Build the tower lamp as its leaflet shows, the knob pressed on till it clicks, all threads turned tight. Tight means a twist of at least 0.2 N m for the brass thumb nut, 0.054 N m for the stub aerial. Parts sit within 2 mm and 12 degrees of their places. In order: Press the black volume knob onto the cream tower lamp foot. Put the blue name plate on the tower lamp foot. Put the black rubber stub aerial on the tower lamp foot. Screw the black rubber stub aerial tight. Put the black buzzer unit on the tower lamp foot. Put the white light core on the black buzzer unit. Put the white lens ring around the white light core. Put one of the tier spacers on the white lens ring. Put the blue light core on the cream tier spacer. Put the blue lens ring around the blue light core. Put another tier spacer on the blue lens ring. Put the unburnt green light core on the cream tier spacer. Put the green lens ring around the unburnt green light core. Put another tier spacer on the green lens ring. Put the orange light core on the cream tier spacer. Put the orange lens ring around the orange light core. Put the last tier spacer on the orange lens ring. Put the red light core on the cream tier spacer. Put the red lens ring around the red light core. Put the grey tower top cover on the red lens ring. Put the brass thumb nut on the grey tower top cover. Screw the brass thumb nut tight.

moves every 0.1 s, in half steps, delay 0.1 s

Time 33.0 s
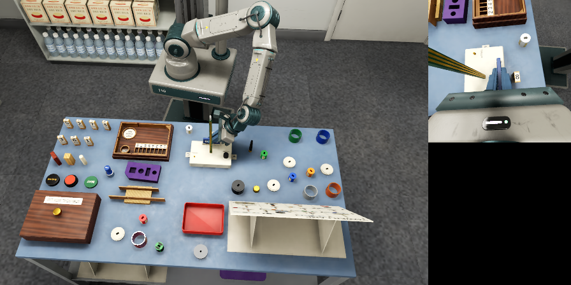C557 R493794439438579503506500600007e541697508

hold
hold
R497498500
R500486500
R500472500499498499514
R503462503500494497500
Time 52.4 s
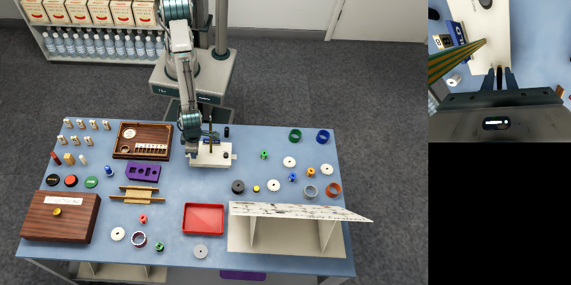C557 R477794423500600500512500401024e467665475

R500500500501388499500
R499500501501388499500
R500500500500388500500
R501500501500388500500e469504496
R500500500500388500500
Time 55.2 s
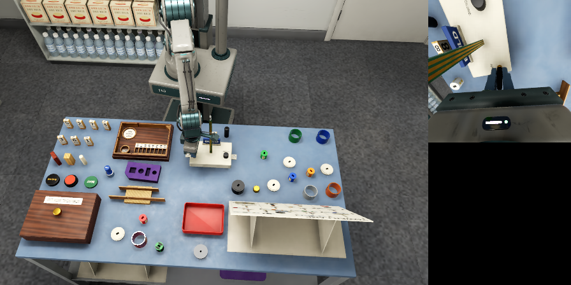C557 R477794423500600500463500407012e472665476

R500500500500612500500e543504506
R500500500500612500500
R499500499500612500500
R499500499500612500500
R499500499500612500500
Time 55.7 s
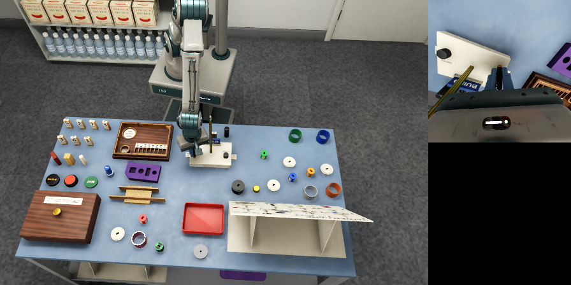C557 R477795423500600500402500481012e482667478

R499500499500612500500
R499500499500612500500
R499500499500606500500
R499500499500568500500e531510504
R499500499500528500500
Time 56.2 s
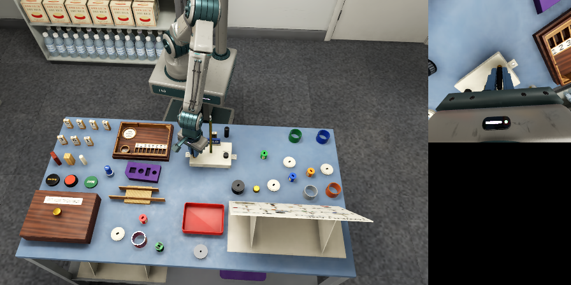C557 R477795423500600500428500569012e491669479

hold
hold
R499500499500498500512
hold
hold
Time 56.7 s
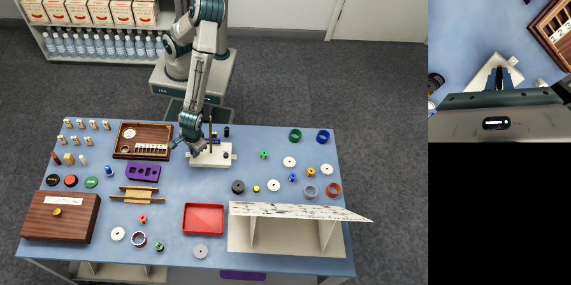C557 R477794423500600500432500573024e492669479

hold
R500500503500492500500
R499500501500454500500
R500500500500414500500
R499498499500392500500
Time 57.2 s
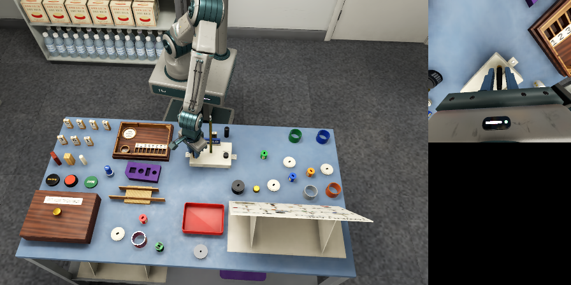C557 R477795423500600500418500557024e488668478

R500498500500388500500
R500500500500386500500
R500500500500386500500
R500500500500388500500
R500500500500388500500
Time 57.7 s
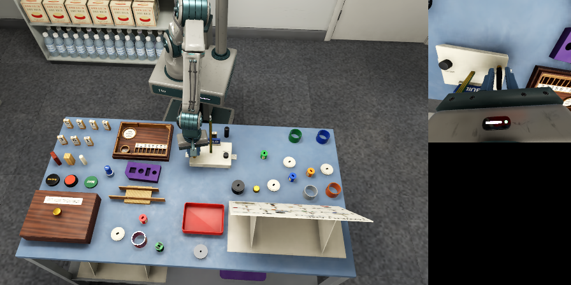C557 R477795423500600500408500462024e478666477

R500500500500388500500e470496495
R500500500500388500500
R501498501500388500500
R499500501500388500500
R500500500500388500500
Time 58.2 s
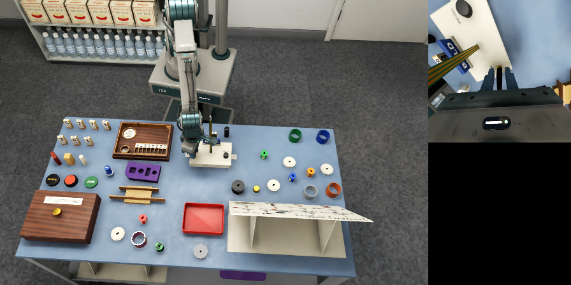C557 R477794423500600500482500402024e469665476

R500500500501388499500
R500500500501388499500
R500500500500388500500e469504496
R500500500500388500500
R501500501500386500500
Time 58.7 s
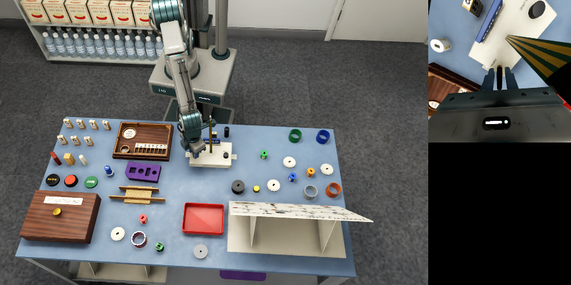C557 R477795423500600500573500432024e460666474

R497500500500388500500
R500500500500396500500
R500500500501432499500
R500500500
R500500500500496500500
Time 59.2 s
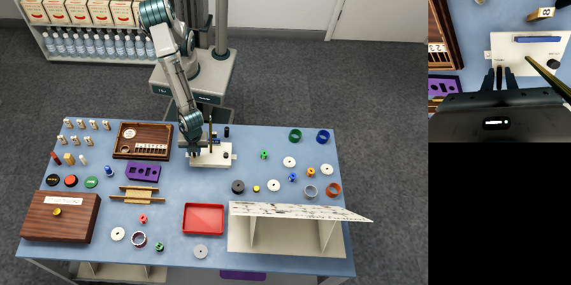C557 R476795423500600500600500506024e452668473

R501500501499500499476
hold
hold
R500500500
hold
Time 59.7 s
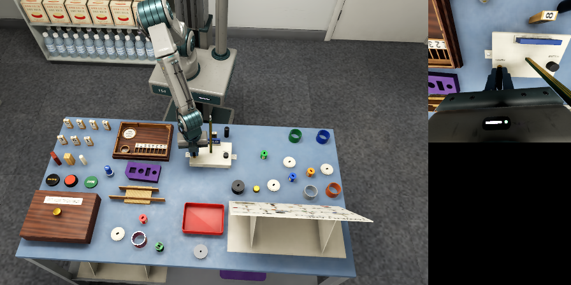C557 R477795423500600500600500506011e452668473

hold
R500500500500508500500
R500500500500546500500e524494503
R500500500500586500500
R500500500501608501500
R500500500500612500500
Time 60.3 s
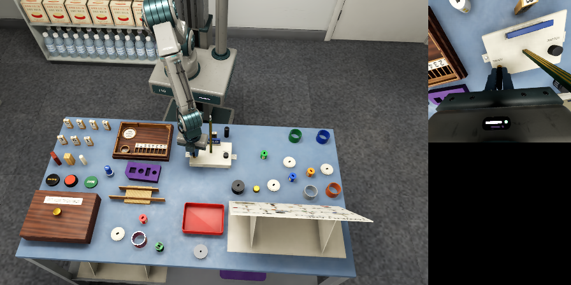C557 R477795423500600500590500457011e457666474

R500500500500612500500
R500500500501612501500
R500500500501612501500
R500500500500612500500
R500500500500612500500
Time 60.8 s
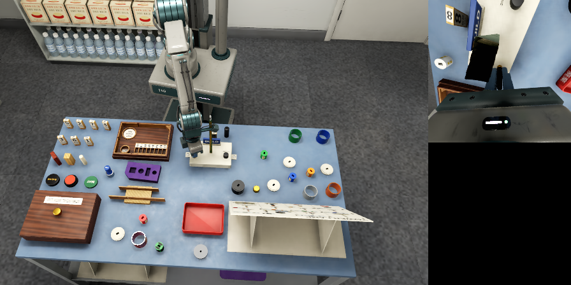C557 R477795423500600500513500401011e466665475

R500500500501612501500e544500507
R500500500501614501500
R500500500500614500500
R500500500500612500500
R500500500501612501500
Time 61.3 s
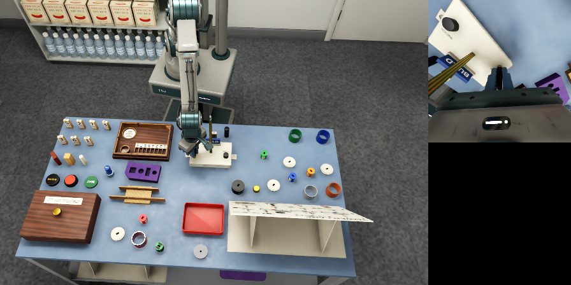C557 R477795423500600500423500436011e476666477

R499500499500612500500
R499500499500612500500
R499500499500612500500e544508505
R499500499500612500500
R499500499500612500500
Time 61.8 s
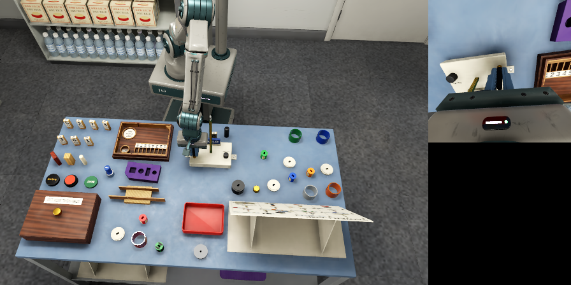C557 R477795423500600500405500530011e486667478

R499500499500606500500
R499500499500568500500
R499500499500528500500
hold
hold
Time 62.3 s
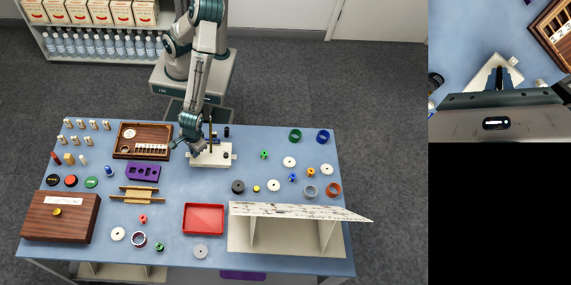C557 R477795423500600500432500573011e492669479

R499500499500498500513
hold
hold
hold
R499500501500492500500
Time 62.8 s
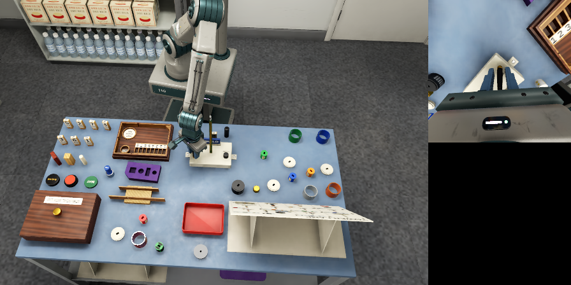C557 R477795423500600500432500573024e491669479

R499500501500456500500
R500500500500416500500
R500498500500392500500
R500498500500388500500e466492496
R500500500500388500500
